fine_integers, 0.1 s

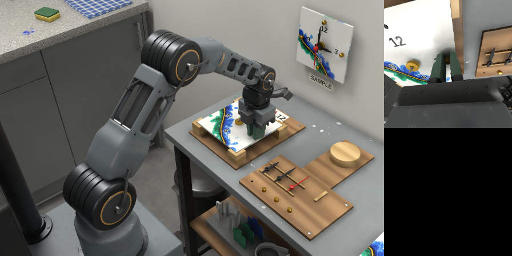R 573 45 910, 1 0 -100, -5 -100 0, 13. Camera -171 -634 1747, 47 62 -63, 76 -64 -6
57278,4462,90980,31402,-755,127,1256

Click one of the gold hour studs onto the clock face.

57289,4468,90939,31405,-752,131,0
